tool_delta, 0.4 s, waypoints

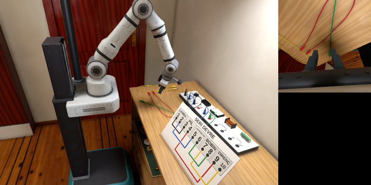R 162 670 1119, -19 94 29, -44 18 -88, 32. Base. Camera 817, 1 53 85, 100 -2 0

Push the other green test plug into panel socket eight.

R422502558491453511500 B500500500
